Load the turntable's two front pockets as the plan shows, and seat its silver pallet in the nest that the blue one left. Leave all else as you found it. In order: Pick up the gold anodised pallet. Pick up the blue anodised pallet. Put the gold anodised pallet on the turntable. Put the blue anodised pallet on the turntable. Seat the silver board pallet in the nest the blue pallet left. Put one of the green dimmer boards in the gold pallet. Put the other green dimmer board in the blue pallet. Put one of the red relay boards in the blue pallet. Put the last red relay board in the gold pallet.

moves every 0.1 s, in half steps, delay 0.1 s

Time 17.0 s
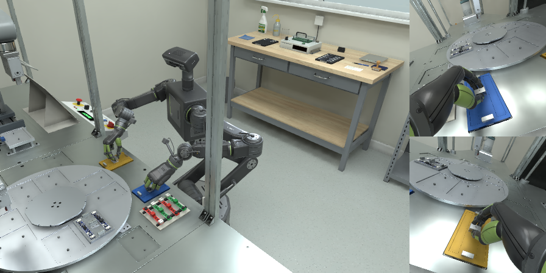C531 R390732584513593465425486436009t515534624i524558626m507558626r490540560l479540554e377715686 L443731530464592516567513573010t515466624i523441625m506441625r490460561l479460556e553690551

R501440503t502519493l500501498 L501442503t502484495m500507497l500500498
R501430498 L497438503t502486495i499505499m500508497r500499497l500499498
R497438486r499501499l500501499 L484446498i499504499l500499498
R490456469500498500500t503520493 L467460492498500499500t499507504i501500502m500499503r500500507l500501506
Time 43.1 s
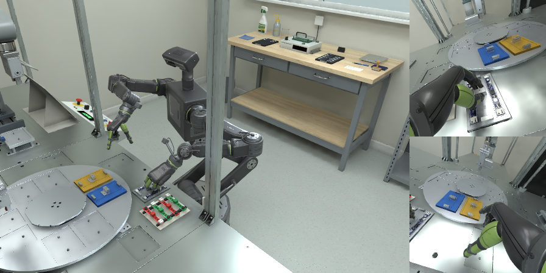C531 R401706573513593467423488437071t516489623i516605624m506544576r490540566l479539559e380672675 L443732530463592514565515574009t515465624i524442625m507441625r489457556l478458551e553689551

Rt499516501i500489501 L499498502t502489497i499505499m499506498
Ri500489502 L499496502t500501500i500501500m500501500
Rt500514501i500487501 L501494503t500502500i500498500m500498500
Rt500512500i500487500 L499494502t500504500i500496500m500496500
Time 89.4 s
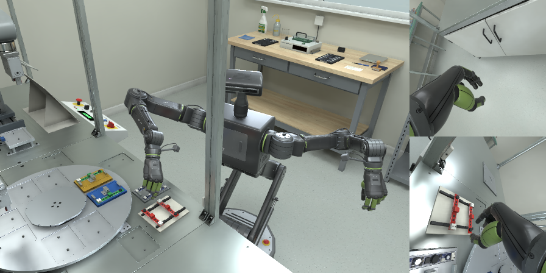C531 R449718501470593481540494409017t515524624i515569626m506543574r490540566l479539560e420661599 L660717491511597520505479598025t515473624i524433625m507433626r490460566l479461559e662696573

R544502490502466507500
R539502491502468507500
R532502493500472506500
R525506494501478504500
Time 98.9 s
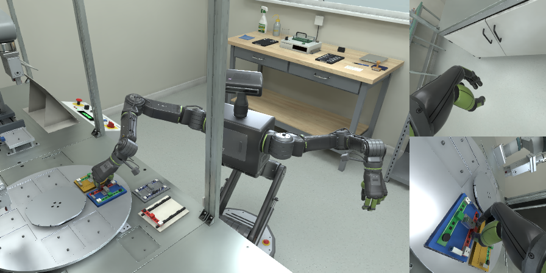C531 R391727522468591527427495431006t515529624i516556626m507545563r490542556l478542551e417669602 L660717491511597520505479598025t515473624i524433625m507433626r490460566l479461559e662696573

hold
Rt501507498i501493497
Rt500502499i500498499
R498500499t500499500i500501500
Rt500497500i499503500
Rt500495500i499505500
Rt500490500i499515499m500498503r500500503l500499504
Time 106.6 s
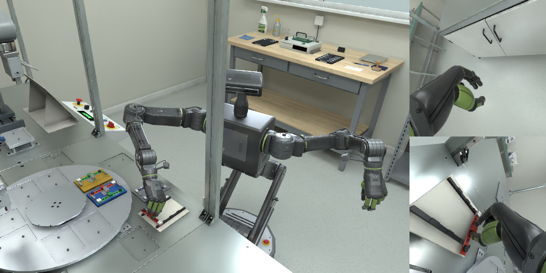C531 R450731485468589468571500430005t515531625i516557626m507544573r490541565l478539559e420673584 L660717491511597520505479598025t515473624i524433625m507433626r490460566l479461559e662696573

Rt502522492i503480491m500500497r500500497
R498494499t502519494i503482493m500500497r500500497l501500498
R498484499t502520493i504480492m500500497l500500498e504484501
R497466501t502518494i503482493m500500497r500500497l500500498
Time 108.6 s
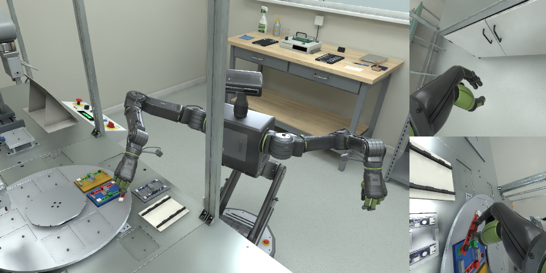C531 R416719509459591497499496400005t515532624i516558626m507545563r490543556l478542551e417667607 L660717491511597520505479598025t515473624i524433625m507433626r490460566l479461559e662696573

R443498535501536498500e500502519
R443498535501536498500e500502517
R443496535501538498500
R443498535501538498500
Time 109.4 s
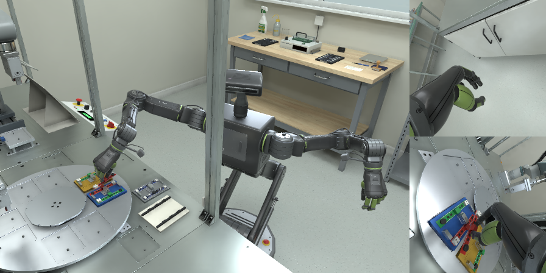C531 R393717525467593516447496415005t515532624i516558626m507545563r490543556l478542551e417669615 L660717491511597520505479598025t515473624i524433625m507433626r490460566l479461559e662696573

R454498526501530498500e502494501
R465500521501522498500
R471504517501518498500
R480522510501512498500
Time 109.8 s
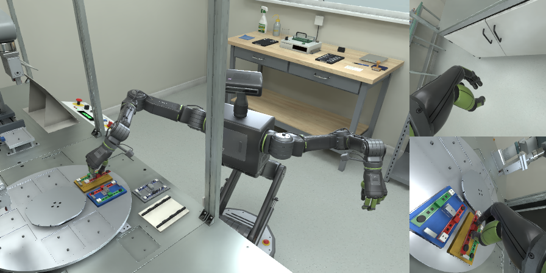C531 R384717531472594522431497427005t515532624i516558626m507545563r490543556l478542551e417669615 L660717491511597520505479598025t515473624i524433625m507433626r490460566l479461559e662696573

R488536504500506500500
R494536500
R498524499
R500512500
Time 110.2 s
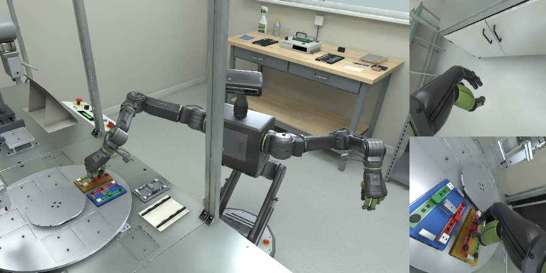C531 R382724532474594523428497431005t515532624i516558626m507545563r490543556l478542551e416671615 L659717491511597520505479598025t515473624i524433625m507433626r490460566l479461559e662696573

hold
hold
R499500497
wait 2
R499500496
hold
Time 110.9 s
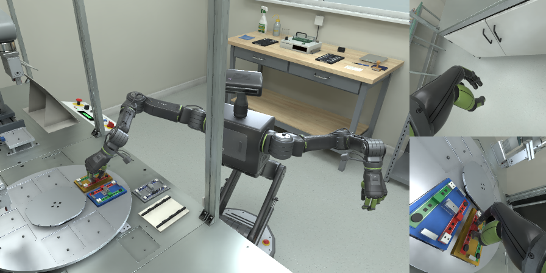C531 R382724532474594523428497430005t515532624i516558626m507545563r490543556l478542551e416672615 L660717491511597520505479598025t515473624i524433625m507433626r490460566l479461559e662696573

hold
R498502499
hold
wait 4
R497504501
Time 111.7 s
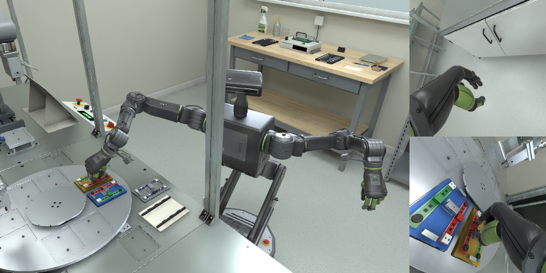C531 R382725532474594523428497430005t515532624i516558626m507545563r490543556l478542551e416672615 L660717491511597520505479598025t515473624i524433625m507433626r490460566l479461559e662696573

R495506502499498502500
R495508502
R497508501
R498506499
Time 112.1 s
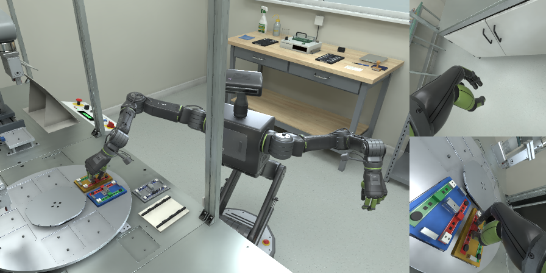C531 R382726533473593523429496430005t515532624i516558626m507545563r490543556l478542551e416673615 L660717491511597520505479598025t515473624i524433625m507433626r490460566l479461559e662696573

R499504497
R498504499
hold
R498502499501500503500
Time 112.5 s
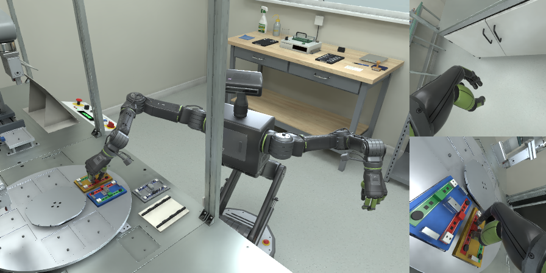C531 R382727533472593523429496430005t515532624i516558626m507545563r490543556l478542551e416673615 L660717491511597520505479598025t515473624i524433625m507433626r490460566l479461559e662696573

R498502499504500506500
R499502497509500510500
R499504496511500510500e499500480
R501504496508500507500
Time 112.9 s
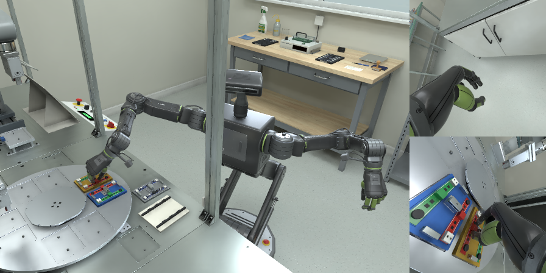C531 R382727533468591527429495429005t515532624i516558626m507545563r490543556l478542551e416673614 L660717491511597520505479598025t515473624i524433625m507433626r490460566l479461559e662696573

hold
Rt502512496i502487495
Rt502511497i502488496
Rt502509498i502490497
R498500499t501503499i501497499
Rt500499500i500501500
Rt500497500i499503500
Rt500495500i499505500
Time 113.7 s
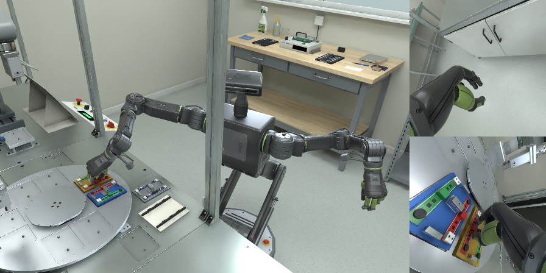C531 R382727533466589529429496429006t515531624i516559626m507545563r490543556l478542551e416673612 L660717491511597520505479598025t515473624i524433625m507433626r490460566l479461559e662696573

Rt500489500i499513499m500499505r500500503l500499502
Rt500489500i499509499m500499504r500499504l501498505
Rt500490500m499499507r500498507l500499504
Ri500499500m499500506r500499504
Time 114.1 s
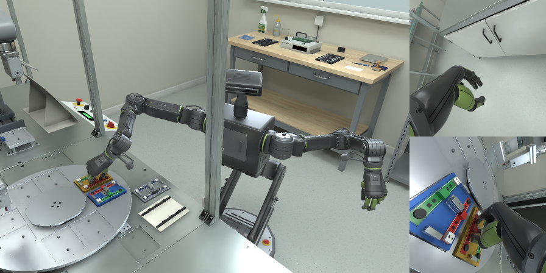C531 R382727533466589529429496429020t515522624i515570626m507544566r490542559l478540554e416673612 L660717491511597520505479598025t515473624i524433625m507433626r490460566l479461559e662696573

Rm500500506r500501503l500500502
R499498497t501499500m500499503r500500502
R499496497t501501500i500499500m500500502r500499503
R499492497t500504500l500500502
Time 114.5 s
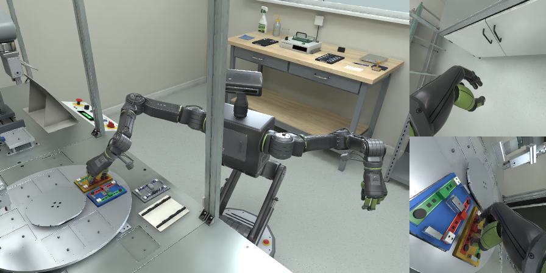C531 R382727533466589529429496429024t515517624i515569626m506543573r490541564l478540557e416673612 L660717491511597520505479598025t515473624i524433625m507433626r490460566l479461559e662696573

R498486499t500507500m500501501
R498478499l501500501
R500460500
R505446504l501499501
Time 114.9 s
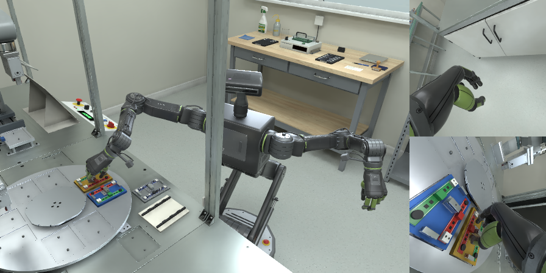C531 R382724533466589529429495429019t515523624i515569626m506543574r490540566l478540559e416672613 L660717491511597520505479598025t515473624i524433625m507433626r490460566l479461559e662696573

R518442515
R530446528
R544452543502498501500
R556456556
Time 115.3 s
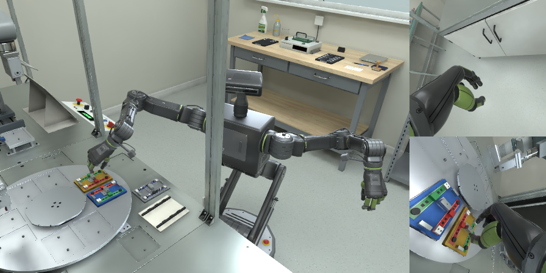C531 R386712536466590528429495430018t515524624i515569626m506544574r490540566l479539560e417670616 L660717491511597520505479598025t515473624i524433625m507433626r490460566l479461559e662696573

R561460560
R560462558e510500544
R552468551
R541476540
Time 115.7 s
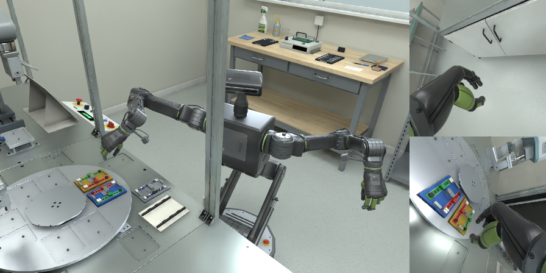C531 R400702550465589528430495429018t515524624i515569626m506544574r490540566l479539560e419671629 L660717491511597520505479598025t515473624i524433625m507433626r490460566l479461559e662696572

R527484527
R516490514
R506496506
R502498501
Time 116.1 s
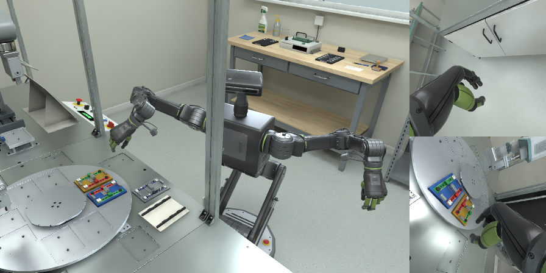C531 R405699555465589528430495429018t515524624i515569626m506544574r490540566l479539560e419671631 L660717491511597520505479598025t515473624i524433625m507433626r490460566l479461559e662696572

hold
hold
hold
hold
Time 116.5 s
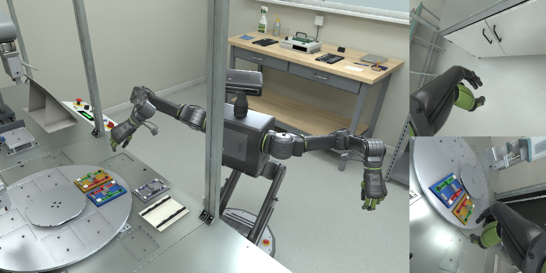C531 R406699555466589529430496429018t515524624i515569626m506544574r490540566l479539560e419671631 L660717491511597520505479598025t515473624i524433625m507433626r490460566l479461559e662696572

hold
hold
hold
hold
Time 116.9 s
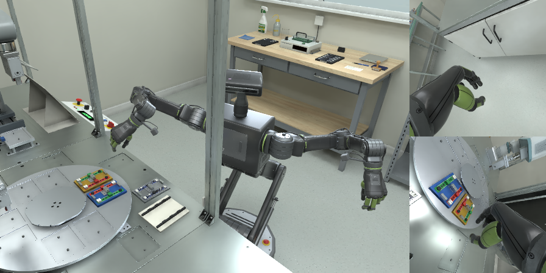C531 R406699555466589529430496429018t515524624i515569626m506544574r490540566l479539560e419671631 L660717491511597520505479598025t515473624i524433625m507433626r490460566l479461559e662696572

done
